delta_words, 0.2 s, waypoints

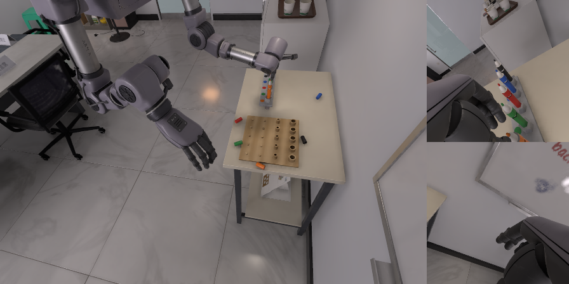R -104 492 384, 0 100 0, 87 0 -49, 96, tips 15 -12 123, 26 105 124, 5 106 125, -16 106 122, -40 102 103. L 214 674 949, 0 100 0, -2 0 -100, 19, tips 15 -30 124, 22 -64 125, 5 -63 125, -11 -40 66, -27 -38 59. Base. Camera 849, -8 77 63, 100 10 0

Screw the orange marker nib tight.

R down 1 cw 1 L down 25 ccw 29 open 1t500500500i500500500m500500500r500500499l500500500 B500500500
